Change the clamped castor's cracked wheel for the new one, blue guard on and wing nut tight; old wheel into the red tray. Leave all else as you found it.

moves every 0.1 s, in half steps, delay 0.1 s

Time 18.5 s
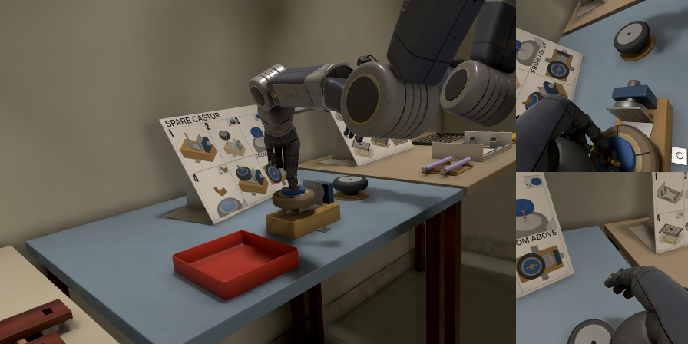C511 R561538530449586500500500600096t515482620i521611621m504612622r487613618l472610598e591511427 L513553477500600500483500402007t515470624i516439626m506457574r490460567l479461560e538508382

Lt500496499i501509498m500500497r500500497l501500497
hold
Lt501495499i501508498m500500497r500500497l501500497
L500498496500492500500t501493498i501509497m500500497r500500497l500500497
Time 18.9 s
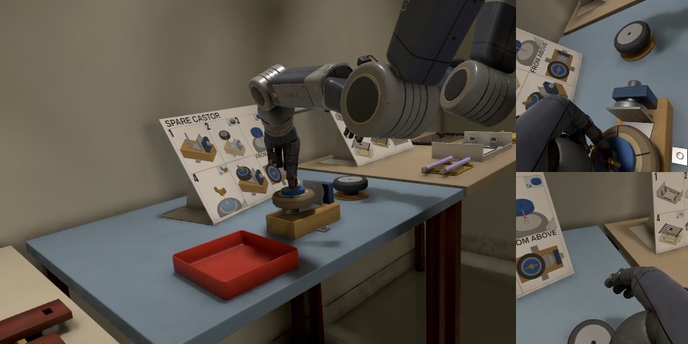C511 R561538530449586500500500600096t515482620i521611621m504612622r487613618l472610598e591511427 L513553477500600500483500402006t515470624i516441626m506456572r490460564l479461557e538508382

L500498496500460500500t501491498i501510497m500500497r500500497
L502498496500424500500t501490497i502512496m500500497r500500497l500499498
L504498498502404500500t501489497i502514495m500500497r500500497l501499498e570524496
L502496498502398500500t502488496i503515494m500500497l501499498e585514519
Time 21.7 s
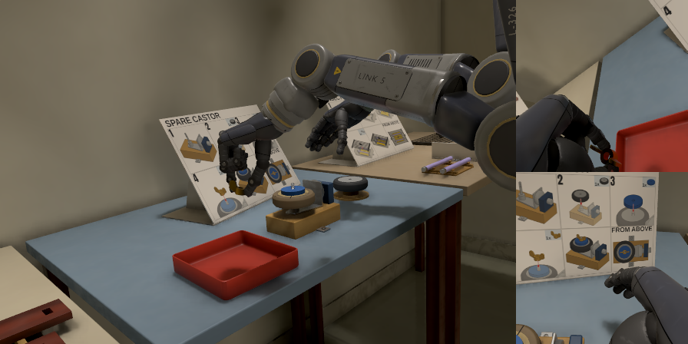C511 R534540498454586478457500590096t515482620i521611621m504612622r487613618l472610598e596509415 L485541424475597501585522453006t516470624i516441626m506455563r490457557l478458552e566519354

R446510437500472502500 L453500405499516514500
R453516445500478500500 L451500405499516512500
R462526460500488500500 L451500405497516512500
R473532474 L453500405497516514500
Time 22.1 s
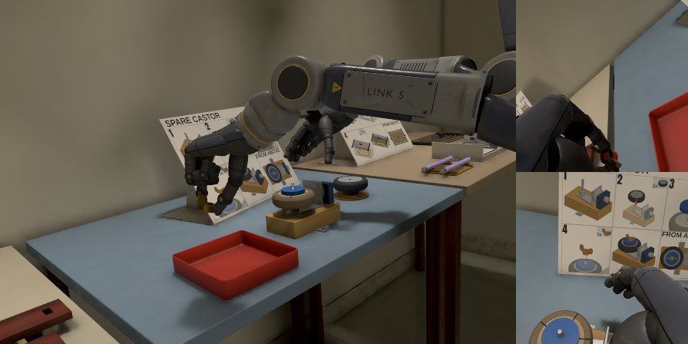C511 R522543485459586469440500580096t515482620i521611621m504612622r487613618l472610598e598509414 L474541403467594504577529443006t516470624i516441626m506455563r490457557l478458552e574518346

R489522487 L455500405499518516500
R498508496 L457498409499520518500
L464496426497520520500
L473494444497518518500
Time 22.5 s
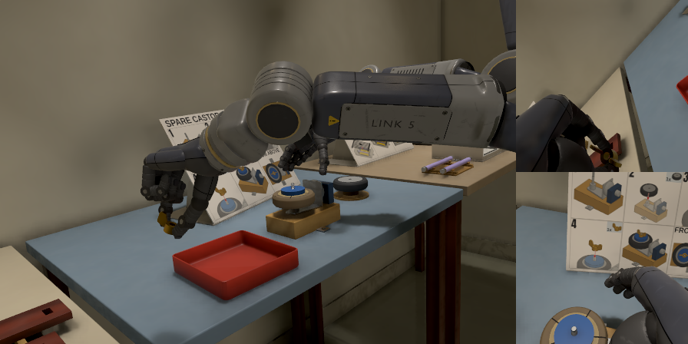C511 R520547482459586469440500580096t515482620i521611621m504612622r487613618l472610598e599509413 L463541383456590508565537433006t516470624i516441626m506455563r490457557l478458552e576518348

L486496469499512512500
Lt501495499i501506498m500500501l501501500
Lt501497500i500504499m500501502r500500501l501501501
Lm500501503r500501502l501501502
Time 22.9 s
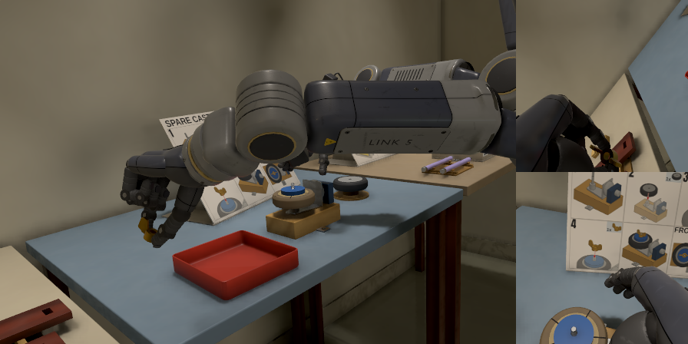C511 R520547482459586469440500580096t515482620i521611621m504612622r487613618l472610598e598509413 L460541377451586511557541429007t516470624i516441626m506455564r490458557l478459552e574518351

Lm500500503r500501503
Lt500496499
R504498500 L504498502
hold
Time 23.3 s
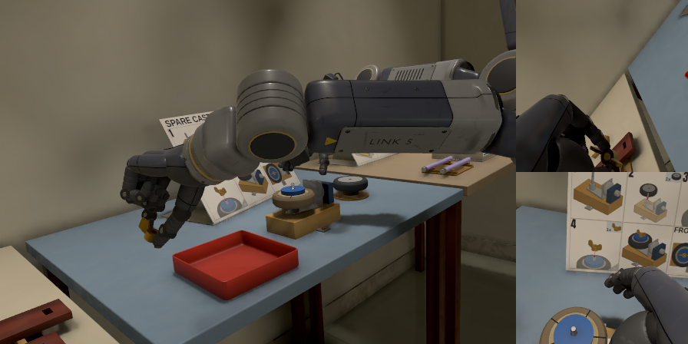C511 R520547482459586469440500580096t515482620i521611621m504612622r487613618l472610598e598509413 L460541377451586510557541429007t516470625i516441626m506456567r490459560l479459554e574518351

L504498502
hold
hold
hold
R494518494
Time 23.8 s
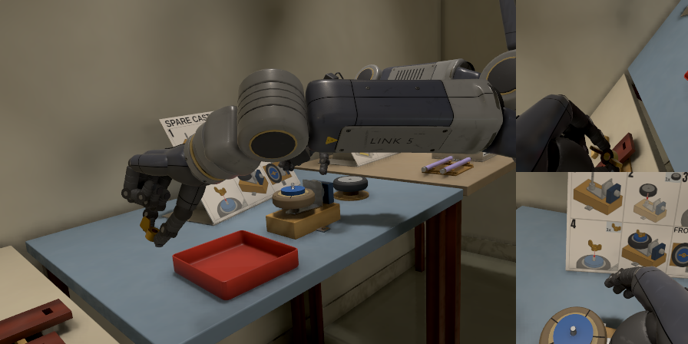C511 R520547483459586469440500580096t515482620i521611621m504612622r487613618l472610598e599509413 L461541378451586510557541429007t516470624i516441626m506456567r490459560l479459554e574518351

R485536487
R479546485
R479546485t500504502i500495502m500495502r500497502l500496503
R483538487t500512504i500488504m500488503r500490504l500490506
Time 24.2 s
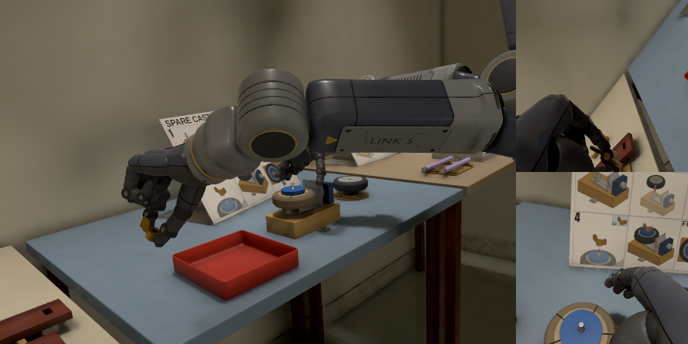C511 R517554480459586469440500580096t515482620i521611621m504612622r487613618l472610598e599509412 L461541378451586510557541429007t516470624i516441626m506456567r490459560l479459554e574518351

R489526489t500512504m500488503r500489503
R496514494i500492502m500490501r500490502l500492505
R500504498t500494498i500494501m500494500r500494500l500497502
Rt500494498i500498501m500501500r500493500l500497502
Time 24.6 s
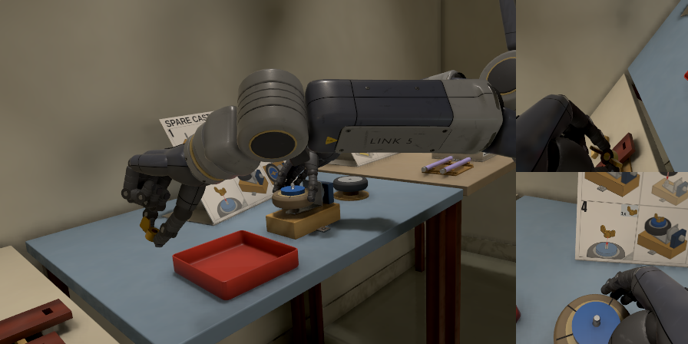C511 R514560478459586469440500580094t515491623i521600625m504600625r488601621l472600604e599509413 L461541378451586510557541429007t516470624i516441626m506456567r490459560l479459554e574518351

Rt500504500i500495501m500499500r500494500l500502499
Rt500516503i500490501m500496500r500498500l501500500
Rt500522504i500487501m500493500r500497500l500499501
R502494498
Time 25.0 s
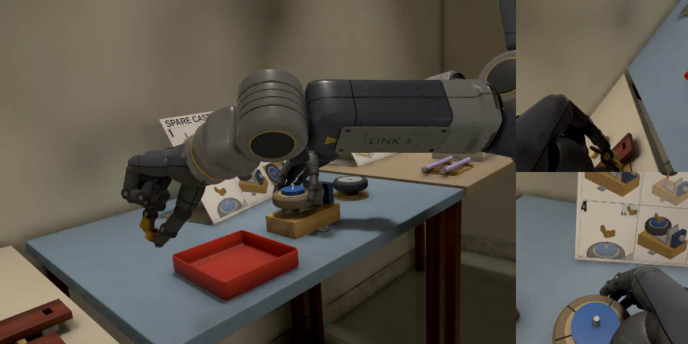C511 R514560478459586469440500580092t515490623i521596626m504597625r488595621l472600605e599509413 L460541378451586510557541429007t516470624i516441626m506456567r490459560l479459554e574518351

R502474498t501522505i499482500m500490500r500491500
R502448498t501521504l500501500
R500422496t502522504
R495412488500498500500t502526504r500498500e471478478
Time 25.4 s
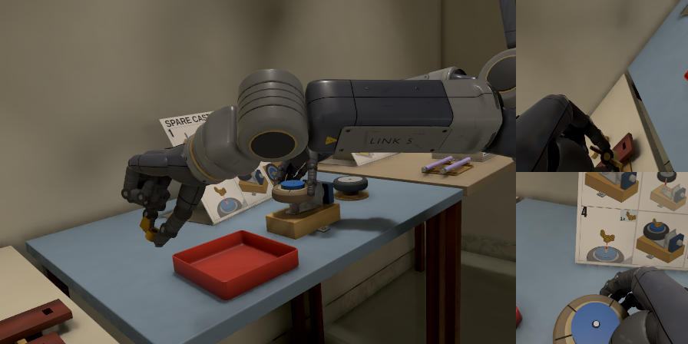C511 R514555478459586469440500580090t514489623i521595625m504594625r487589621l472599605e598508411 L460541378451586510557541429007t516470624i516441626m506456567r490459560l479459554e574518351

R482436465500486500500l500498501e477484489
R469470448500474500500e490496501
R462494436500466502500i500483500e495502510
R458506431500464502500t500525504l500499501
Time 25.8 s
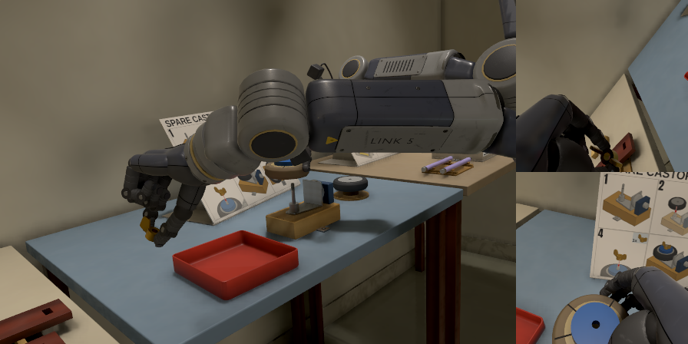C511 R510542471462586465432500574090t516490624i521595625m503594625r487589621l472597606e594505409 L461541378451586510557541429007t516470624i516441626m506456567r490459560l479459554e574518351

R458510429500466500500
R458508427500466500500
R458508425498466502500l500501499
R458512427498466502500e474490504
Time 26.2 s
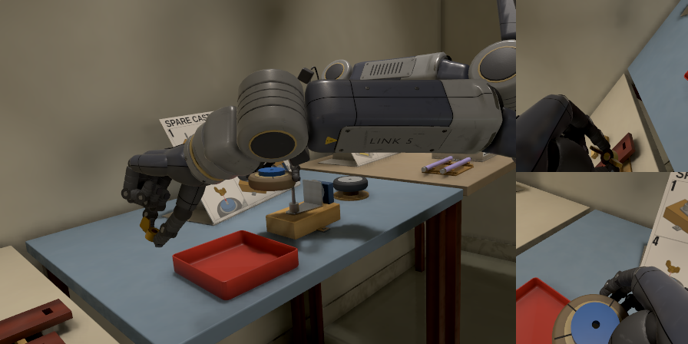C511 R500544455473586457415500553090t516489624i521594625m504594625r487589621l472596607e592505411 L460541378451586510557541429007t516470624i516441626m506456567r490459560l479459554e574518351

R458526429500470500500l500491503 Lt499495499m500501501l500500501
R460542434500476500500
R466556438500482500500
R469560442500486502500
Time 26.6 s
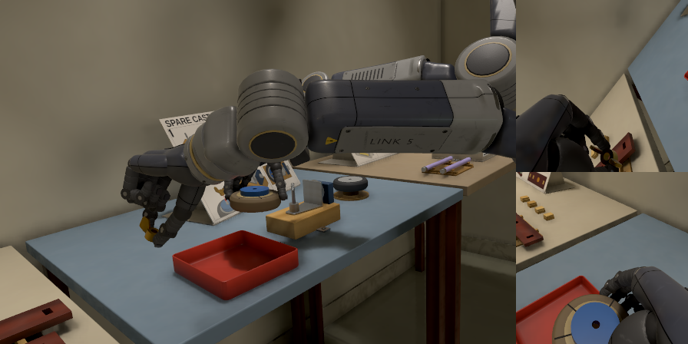C511 R491550439484586451405501532090t516489624i521594625m504594625r487589621l472590609e587504412 L460541378451586510557541429006t515470624i516441626m507456568r490459560l479459555e574518351

R475552452500488502500
R482538465500490502500
R491520481t499524504i499482501
hold
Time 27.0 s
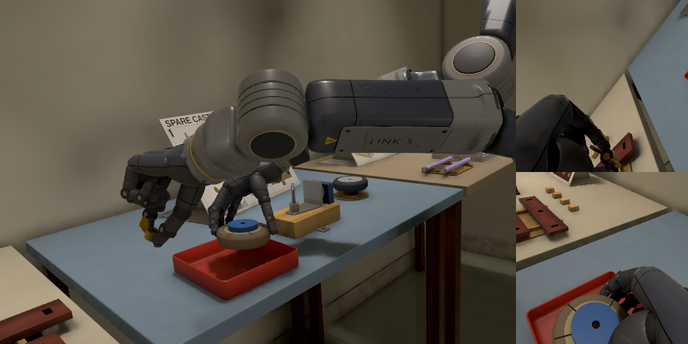C511 R485562428489586450403500522090t516489624i521594625m504594625r487589621l472587609e584503415 L460541378451586510557541429006t515470624i516441626m507457568r490459560l478459555e574518351

hold
hold
hold
hold
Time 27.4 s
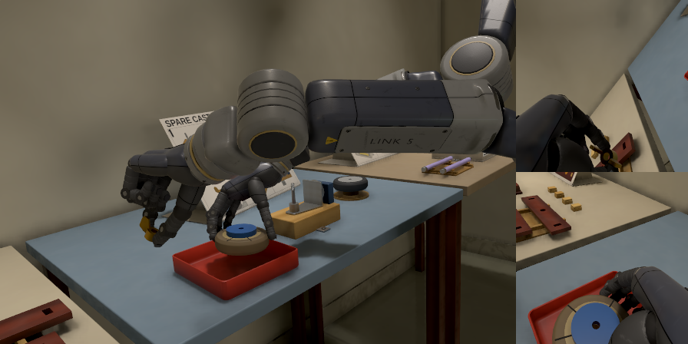C511 R484563427488586450402500522090t514489623i521594625m504594625r487589621l472587609e583503415 L461541378451586510557541429006t515470624i516441626m507457568r490459560l478459555e574518351

R502528502e488496507
R500554502
R500552504
R500538504t501518504i499487501m501494500
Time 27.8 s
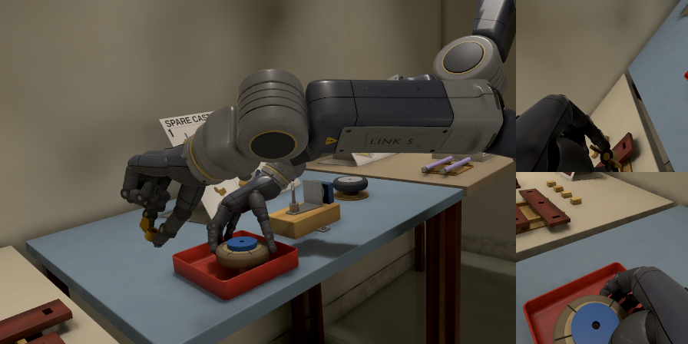C511 R484570428489585449402500522090t514489623i521594625m504594625r487589621l472587609e582502417 L460541378451586510557541429006t515470624i516441626m507457568r490459560l478459555e574518351

R502520502t500506502i500496501m500498500r500499500 Lt501496499
R502506500t500499500i500501500m500501500r500501500l500501500
R504504500t499499499i500503500m500503500r500503500
Rt499497498i500504500m500504500r499505500
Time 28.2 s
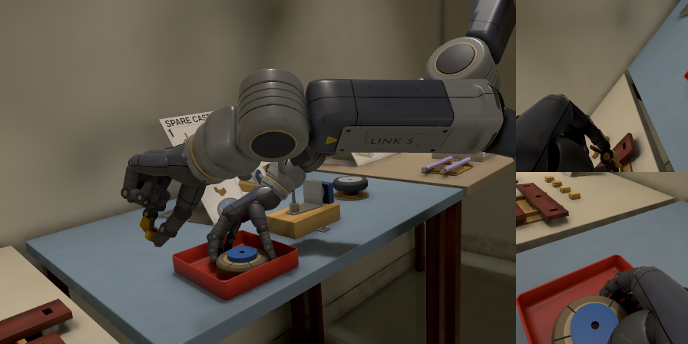C511 R484574428488586450403499522094t515486622i521595625m504595625r488588621l472588609e580502420 L461541378451586510557541429006t515470624i516441626m507457568r490459560l478459555e574518351

Rt499496498i500504500m500505500r499506500l500504499
Rt500491495i500514496m500515497r499517500l500513495
Rt500493496r499522498l500519491
Rt501498499i500509497r499522496
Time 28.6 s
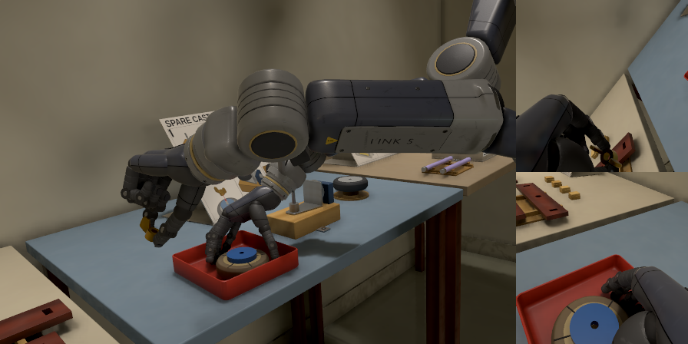C511 R484574428488586450403499522096t515480619i521606623m504606624r488599622l472596606e580503420 L461541378451586510557541429006t515470624i516441626m507457568r490459560l478459555e574518351

R504496498t500502501m500504499r499514496l499510494
R504464500i500501499r500503499
R506430502r500498500
R515412513r500496501l500501499
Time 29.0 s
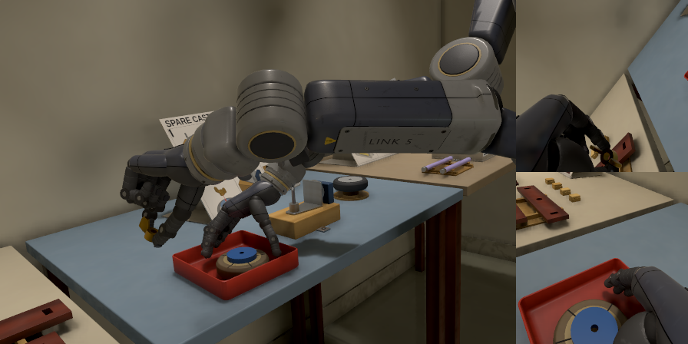C511 R484570428488586450403500522096t515481619i521611621m504612622r487616618l472609599e581503418 L460541378451586510557541429006t515470624i516441626m507457568r490459560l478459555e574518351

R526412528500502500500e513498477
R538428540498516500500t500501500l500501499
R545448549498530500500
R555460559498534500500l500502499
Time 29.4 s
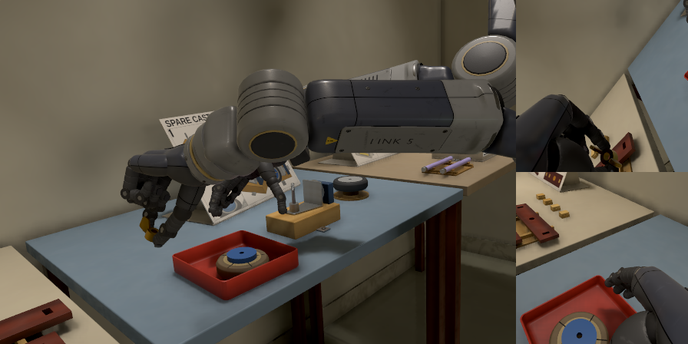C511 R490553435484586451405500531096t515482619i521612621m504612622r487613619l472607600e586503412 L460541378451586510557541429006t515470624i516441626m507457568r490459560l478459555e574518351

R562462570498536502500e545512483
R566464574500536502500l500502498e541508484
R568466576500536502500e537506486
R570466576498536500500e527502486
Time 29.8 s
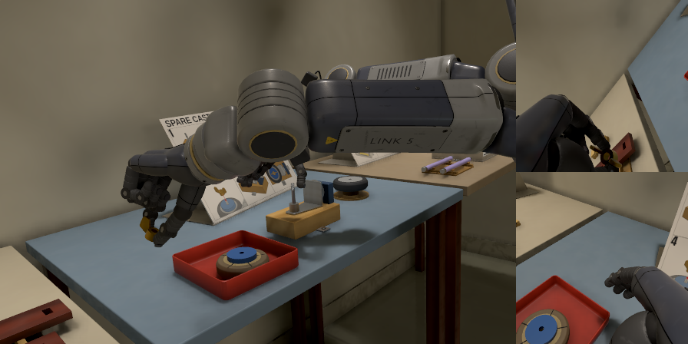C511 R502545450470585457417499555096t515482619i521612621m504612622r487613619l472609599e597506408 L461541378451586510557541429006t515470624i516441626m507457568r490459560l478459555e574518351

R568466576498536500500e517498485
R568468576500536502500e509494484
R568470576500536502500
R568478574498536500500
